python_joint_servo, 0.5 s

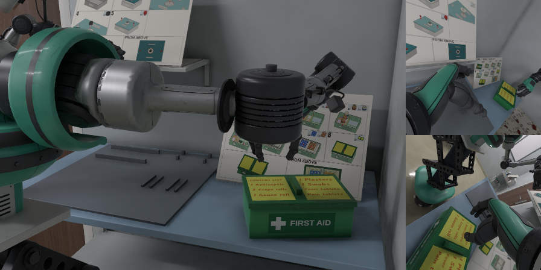R joints 54 88 -48 85 128 -97 -117, 389 -448 191, 20 11 -97, -38 92 2, 49, tips 15 15 125, 23 79 126, 7 79 125, -10 40 66, -21 39 59. L joints 50 41 -19 127 76 -70 67, 438 34 386, -11 -83 -55, -98 17 -7, 96, tips 15 12 123, 21 -106 124, 4 -106 125, -13 -107 122, -28 -104 102. Torso joints 266. Base. Camera -470 -656 507, 87 39 -29, 41 -91 -1
right.servo_j([0.946, 1.533, -0.829, 1.487, 2.239, -1.686, -2.044])
right.gripper.move(0.049)
right.move_thumb(0.015, 0.015, 0.125)
right.move_index(0.023, 0.079, 0.126)
right.move_middle(0.007, 0.079, 0.125)
right.move_ring(-0.010, 0.040, 0.066)
right.move_little(-0.021, 0.039, 0.059)
left.servo_j([0.864, 0.713, -0.336, 2.215, 1.318, -1.221, 1.174])
left.gripper.move(0.096)
left.move_thumb(0.015, 0.012, 0.123)
left.move_index(0.021, -0.106, 0.124)
left.move_middle(0.004, -0.106, 0.125)
left.move_ring(-0.013, -0.107, 0.122)
left.move_little(-0.028, -0.104, 0.102)
torso.move(0.266)
base.move(0.000, 0.000, 0.000)

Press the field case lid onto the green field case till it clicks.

right.servo_j([1.030, 1.732, -0.906, 1.728, 2.381, -1.634, -1.977])
right.move_ring(-0.010, 0.040, 0.065)
left.servo_j([0.871, 0.711, -0.338, 2.214, 1.317, -1.224, 1.176])
torso.move(0.265)
